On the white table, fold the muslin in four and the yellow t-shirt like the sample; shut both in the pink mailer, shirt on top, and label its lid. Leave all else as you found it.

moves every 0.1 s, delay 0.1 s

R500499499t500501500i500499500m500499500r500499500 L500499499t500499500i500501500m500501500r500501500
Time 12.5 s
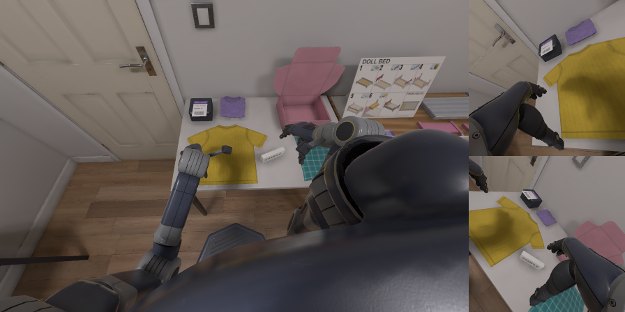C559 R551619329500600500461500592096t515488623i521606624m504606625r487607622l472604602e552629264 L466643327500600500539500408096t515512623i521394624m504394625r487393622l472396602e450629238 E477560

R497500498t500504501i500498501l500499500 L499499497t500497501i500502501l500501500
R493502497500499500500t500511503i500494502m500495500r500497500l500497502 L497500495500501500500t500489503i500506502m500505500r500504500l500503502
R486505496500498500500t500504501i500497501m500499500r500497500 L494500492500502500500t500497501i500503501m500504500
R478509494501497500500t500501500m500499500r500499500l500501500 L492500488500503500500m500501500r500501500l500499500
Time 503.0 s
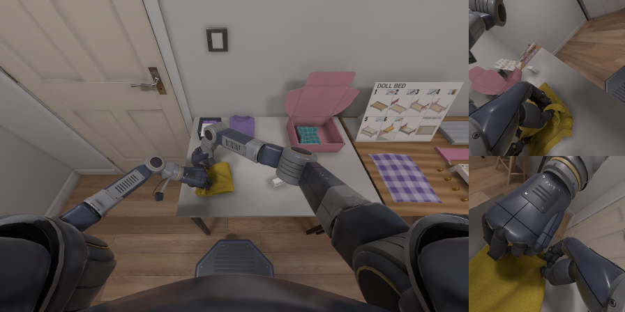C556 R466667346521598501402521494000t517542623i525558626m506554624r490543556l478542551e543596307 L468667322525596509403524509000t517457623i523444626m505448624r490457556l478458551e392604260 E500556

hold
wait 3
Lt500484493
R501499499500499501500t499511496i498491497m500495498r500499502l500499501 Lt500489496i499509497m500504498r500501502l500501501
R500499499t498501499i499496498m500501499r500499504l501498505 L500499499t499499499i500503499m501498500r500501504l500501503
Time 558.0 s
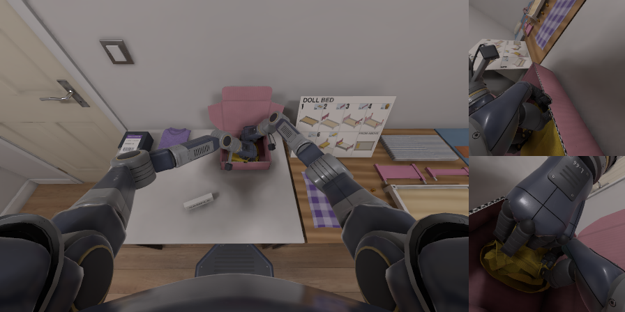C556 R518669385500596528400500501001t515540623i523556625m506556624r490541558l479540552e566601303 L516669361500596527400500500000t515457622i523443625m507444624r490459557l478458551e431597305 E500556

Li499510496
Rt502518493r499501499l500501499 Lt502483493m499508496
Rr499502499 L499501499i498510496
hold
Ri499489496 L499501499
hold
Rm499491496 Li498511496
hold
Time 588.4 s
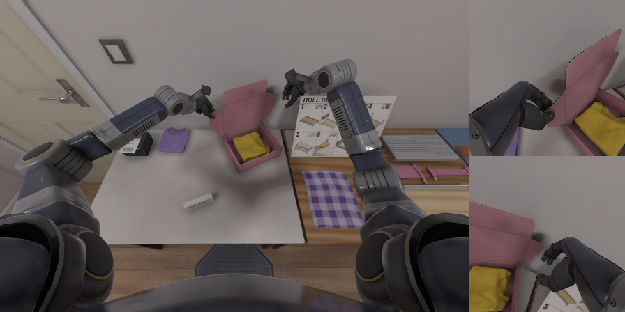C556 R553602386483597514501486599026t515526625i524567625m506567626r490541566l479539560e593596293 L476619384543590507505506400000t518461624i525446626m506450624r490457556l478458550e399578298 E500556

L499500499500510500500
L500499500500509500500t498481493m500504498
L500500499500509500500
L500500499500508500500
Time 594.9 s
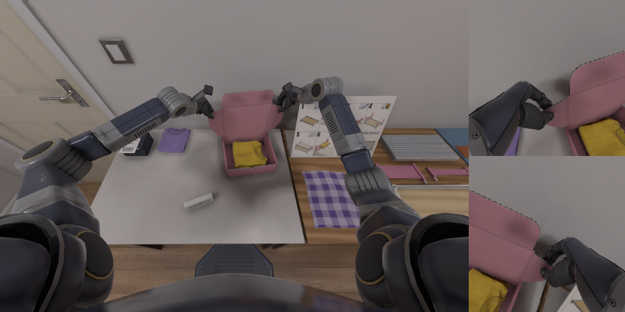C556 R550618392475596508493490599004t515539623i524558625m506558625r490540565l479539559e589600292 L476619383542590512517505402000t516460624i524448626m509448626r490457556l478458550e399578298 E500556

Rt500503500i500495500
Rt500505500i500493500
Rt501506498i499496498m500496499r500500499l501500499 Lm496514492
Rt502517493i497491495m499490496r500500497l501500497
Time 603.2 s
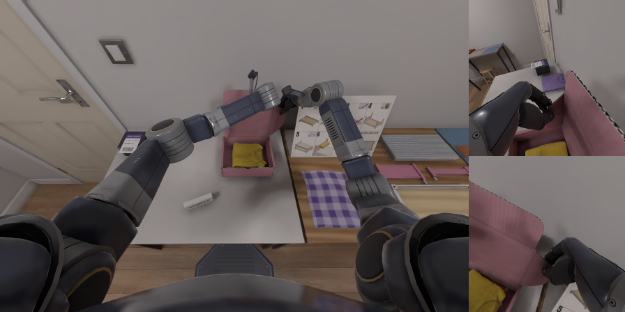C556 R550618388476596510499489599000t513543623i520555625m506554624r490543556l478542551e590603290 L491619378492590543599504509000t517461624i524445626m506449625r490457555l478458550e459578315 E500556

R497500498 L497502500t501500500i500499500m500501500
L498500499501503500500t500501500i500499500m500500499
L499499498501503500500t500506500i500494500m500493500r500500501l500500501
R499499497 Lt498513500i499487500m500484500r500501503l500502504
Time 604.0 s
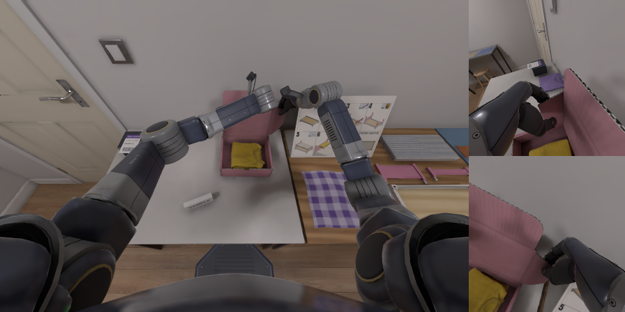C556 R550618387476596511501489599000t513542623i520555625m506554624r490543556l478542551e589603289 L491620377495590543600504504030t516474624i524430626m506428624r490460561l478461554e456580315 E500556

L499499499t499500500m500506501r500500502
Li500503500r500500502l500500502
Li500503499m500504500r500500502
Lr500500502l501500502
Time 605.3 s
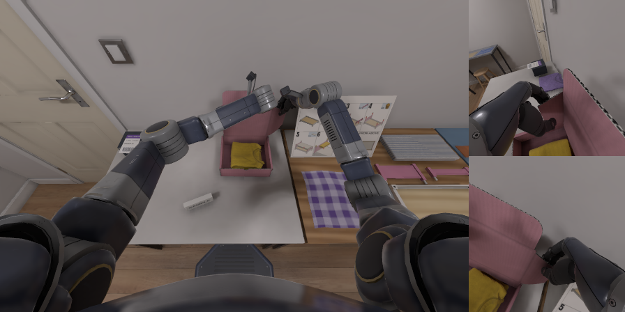C556 R550618387476596511501489599000t513542623i525555626m505555624r490543556l478542551e589603289 L491620377495590543600504504028t515475624i524432625m507432626r490460566l479461559e456580315 E500556

Lm499501499
L497498498500501500500
L494496497500503501500i499502499
L492496497500507501500e485498502
L492498498500510501500i500500499
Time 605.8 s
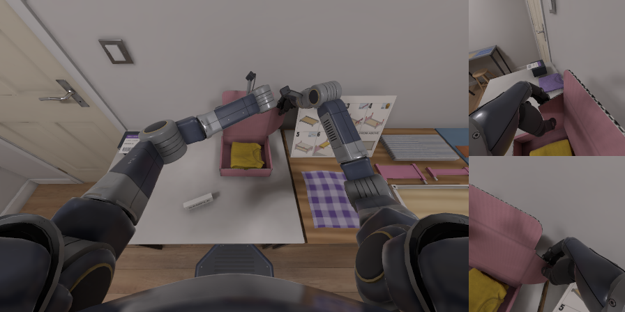C556 R549618387476596511501489599000t513542623i525554626m505555624r490543556l478542551e589603289 L490619377495590543600505501027t515475624i524432626m506432625r490460566l479461559e454580315 E500556

L491499498500512500500m500499500
L491500498500513500500
Rt505525488i496488495 L491500499500512500500i500499500
L493499500500510500500
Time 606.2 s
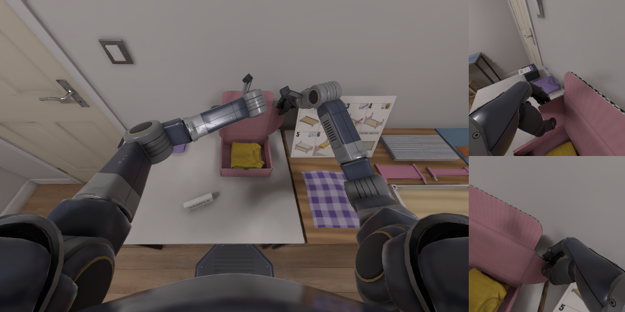C556 R549618387476596511501489599000t513542623i525554626m505555624r490543556l478542551e589603289 L487619377502590543599505484028t515475624i524433625m506432625r490460566l479461559e444581315 E500556

L495499500500507500500
L497499500500504500500
Ri496487494 L498499499
hold
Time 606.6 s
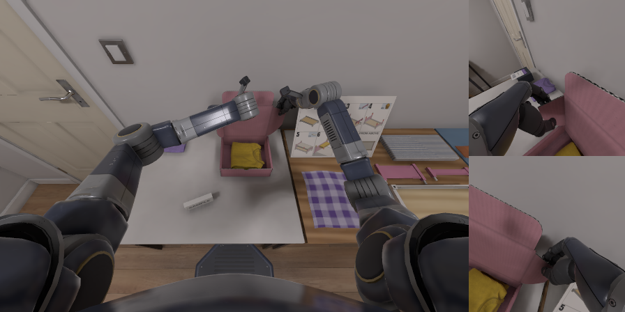C556 R549618387476596511501489599000t513542623i525554626m505555624r490543556l478542551e589603289 L485619377507590543596505473028t515475624i524432625m506431625r490460566l479461559e438581314 E500556

hold
L499498498
L499495497
L499490495
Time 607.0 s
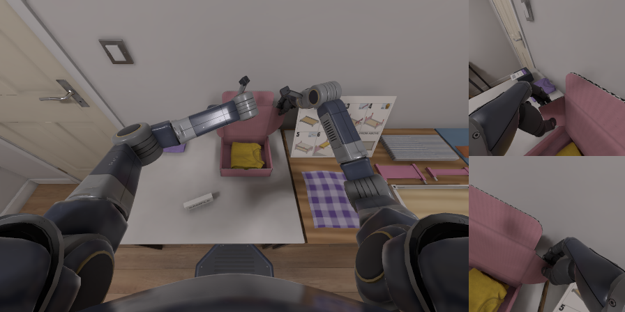C556 R549618387476596511501489599000t513542623i524554625m505555624r490543556l478542551e589603289 L485618377507590543596505473028t515475624i524432625m506431625r490460566l479461559e438581314 E500556

L499487493
L499485492
L497486492500502499500i500499500m500499500e494492502
L495491494502506498500t500495499i500501500m500501500
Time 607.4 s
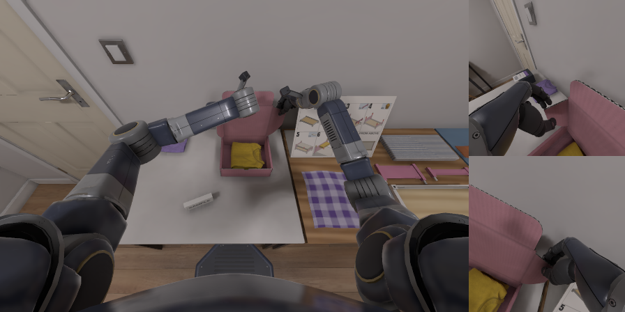C556 R549618387476596511501489599000t513542623i524554625m505555624r490543556l478542551e589603289 L485613374508590543596505472028t515475624i524432625m506431625r490460566l479461559e437580315 E500556

L492496496503511497500t501490498i500503500m500504499r500500497l500500498
Ri497486493 L490498497504513496500t500499500i500502500m500502500r500500501l500501500
L488498498504513496500t500499500r500500501
L487499498504514496500t500496499i500502499m500502499r500499499l501500499
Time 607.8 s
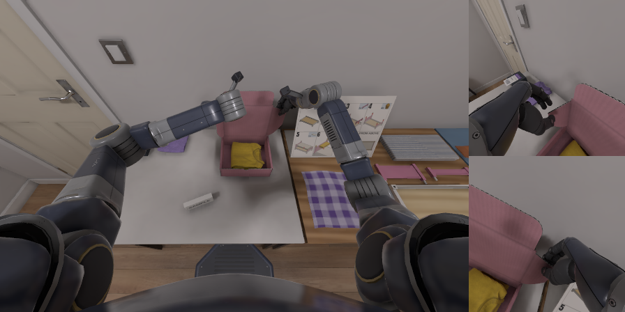C556 R550618387476596511501489599000t513542623i524554625m505554624r490543556l478542551e589603289 L482611373519587545591502458021t516469624i523434625m506434624r490460565l478461559e427580313 E500556

L487499498504514496500t500502500i500499500m500499500r500499500l501500501
L486499497504514496500t500498500i500501500m500501500l500499500e467505481
L486499498504514496500t499502501i500500501m500501501r500500501l500500501e468503480
L488499499504513496500i500503501m500503501
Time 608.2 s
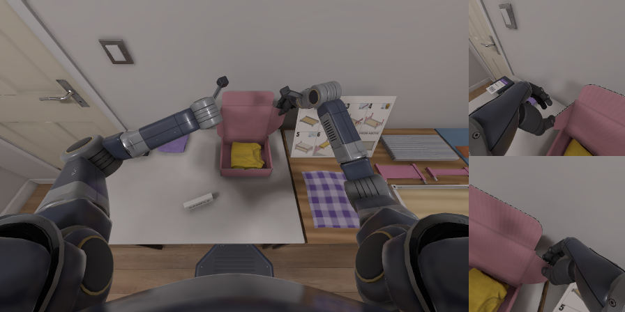C556 R550618387476596511501489599000t513542623i524554625m505554624r490543556l478542551e589603289 L477610373533583544580501440019t515468623i524434625m506434624r490459566l479461559e413583305 E500556

L490499499503513496500t500500501i500503501m500504501
L492500499503514496500t500499500i500501500m500501500
L494500499504514495500t501493499i500503499m500503499r500500499l500500499
L495500500503513495500t500499500m500501500r500501500l500500501e481503479
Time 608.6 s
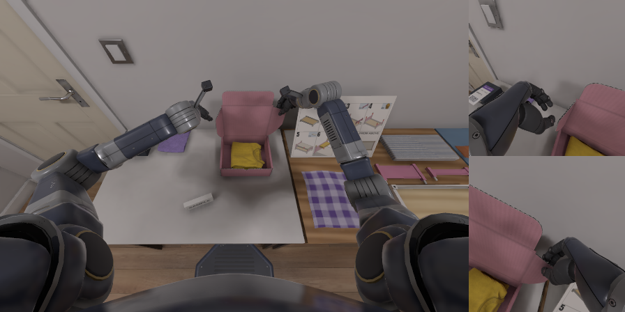C556 R550618387476596511501489599000t513542623i524554625m505554624r490543556l478542551e590603289 L473610373547579540565500424016t515468624i524437626m506437625r490459566l479461559e401585296 E500556

L496502501502513495500t500496499i500504499m500503499r500500499l500500499e484500482
Rt506525488i496486494 L496503502503514495500t499500501i500502501m500502501r500500501l500500501e485501482
L496504502503514495500t500499500i500499500m500501500e487501483
L497504503502513495500t500494498i500502499m500503499r500500499l500500499e489498487
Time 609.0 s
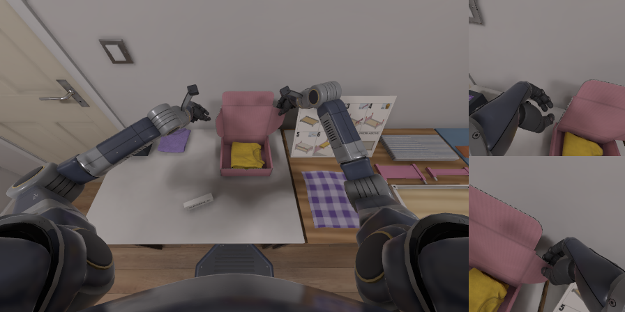C556 R550618387476596511501489599000t513542623i524554625m505555624r490543556l478542551e590603289 L472611373560573532548499412010t515465624i524440625m506440625r490460566l479461559e393586287 E500556

L498504503502513494500t501500500i500501500m500501500r499500500l501500500e490494490
L498505503503514494500t500497499i500503500m500502499r500500499l501500499
L498506503503514495500t500502502i500500501m500502501r500500501l500500501
L498506504502513495500t499499501i500504500m500504500
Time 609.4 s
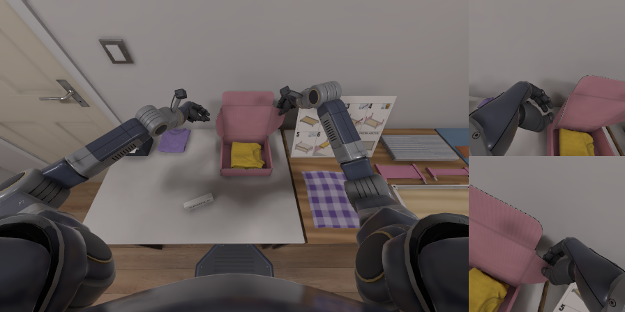C556 R550618387476596511501489599000t513542623i523555625m505555624r490543556l478542551e590603289 L472614375571567521529499404005t516462623i524442625m506442624r490460565l479461559e389584282 E500556

L499506504502513495500t500498501i500504500e497487504
L503508505502512495500t500495500i500505500m500505500e505504505
L508509504501511495500t500495500i500505500
L510509503501510496500t500499500i500501500m501500500
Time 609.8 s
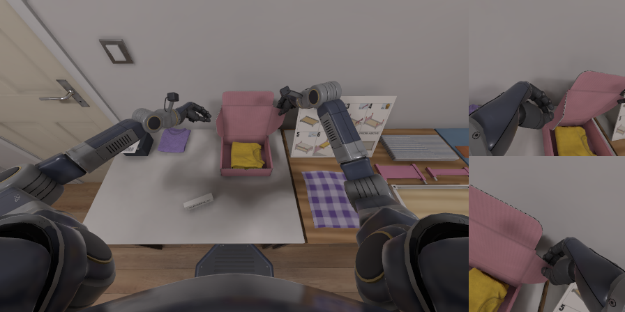C556 R550618387476596511501489599000t513542623i523555625m505555624r490543556l478542551e590603289 L473617377579561508511499401000t515460625i524446625m506447625r490460566l478461560e388581283 E500556

L511508502501509497500t500493498i499504499m500503499r500500499l501500499
L508506500501506498500t501488495i499506497m499505497r500500497l501500497
L505504499500503499500t501484494i498508497m499508497
L502502499500501499500t501493498i499503499m500503499r500500497l501500497
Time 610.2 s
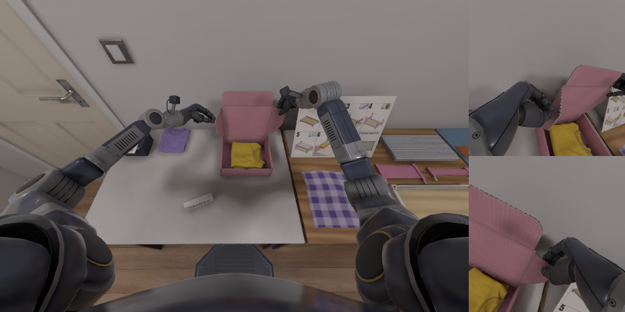C556 R550618387476596511501489599000t513542623i523555625m505555624r490543556l478542551e590603289 L476620378582557500500500400000t515456624i524449625m506449625r490460564l479461558e393590284 E500556

Lt500498500i499501500m500501500r500500497l501500497
Lr500500497
Rt507525488i497485493 Lr500499498l500499499
L501499499
R500499499500502500500 L504498499500500501500
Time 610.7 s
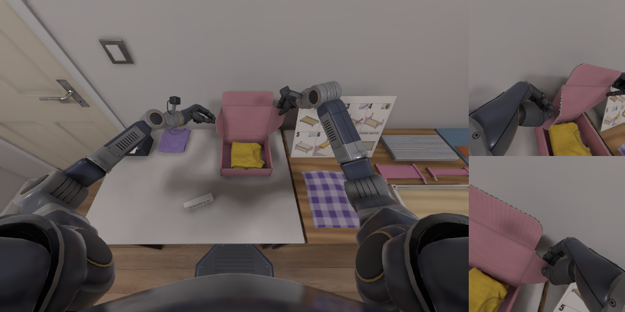C556 R550618387476596511501489599000t513542623i523555625m505555624r490543556l478542551e590603289 L477621378582557499499500400000t515457624i523448625m506448625r490460560l479461555e394591284 E500556

R501499499500504501500 L507498499e500492507
R500499499500507501500 L507498498
R500499498500510500500 L505499498
R499499497500513500500 L503499498
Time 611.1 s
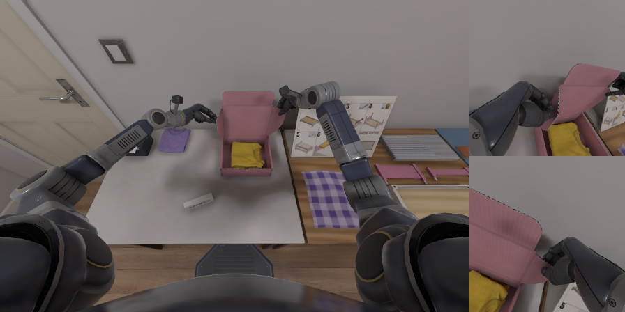C556 R550618387476596512507489599000t513542623i522554625m505555624r490543556l478542551e589604289 L479620378582558499499500400000t515457624i523448625m506448625r490459560l479460555e394589286 E500556

R499499496500516500500 L503499498
R499499496500516500500 L503499498
R499499495500516500500m501486492 L503500499
R499499495500516500500e493499505 L503500499
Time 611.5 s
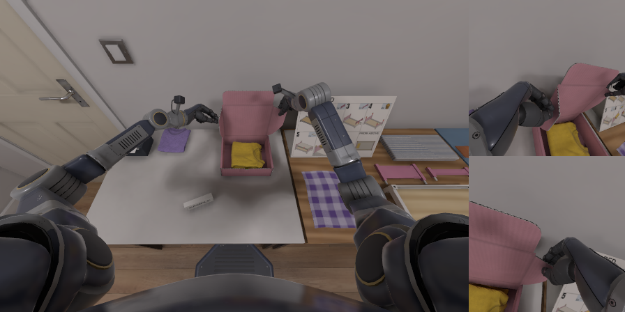C556 R550618387479596517528489595000t512543623i522553625m505556624r490543556l478542551e586606289 L480620377582557499499500400000t515457624i523448625m506448625r490459560l479460555e394588286 E500556

R498499494500516500500i498487494m499484491e493498506 L504499499i500502499
R497499493500516499500m495483490 L505499498
R497500493500516500500 L505499498
R497499493500516500500t511525488i498489495m502485491 L505499499
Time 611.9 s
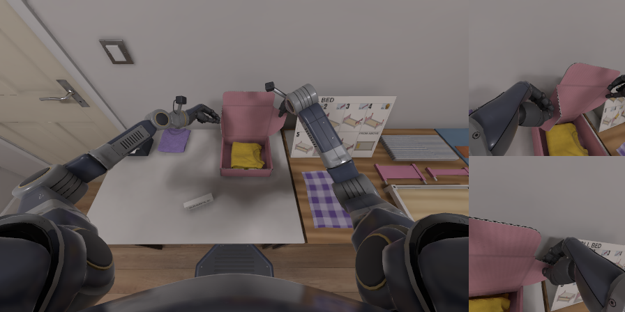C556 R549618385484596521550489586000t510542623i522552624m503556624r490543556l478542551e583606291 L482620378582557499499500400000t515457624i524448625m506448625r490459560l479460555e394588287 E500556

R496499492499516500500m500483490 L505499499
R495499492499516500500 L504500500
R494500492500517500500 L504500500
R493500492500517500500t513526488i499491496m503484491 L505500499
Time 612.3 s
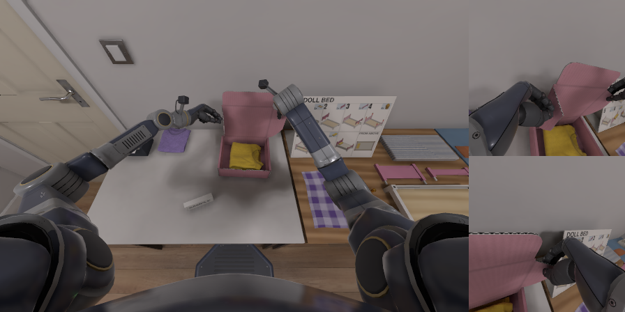C556 R548618382489596524569490571000t509542623i522551624m502557625r490543556l478542551e578606293 L483620378582557499499500400000t515457624i524448625m506448625r490459560l479460555e395588288 E500556

R492500492499516500500 L505499499
R491500492499516500500e485493513 L504499499
R490499492500516499500t513525488m499481489e484492514 L504499500
R489499493500516499500e481492513
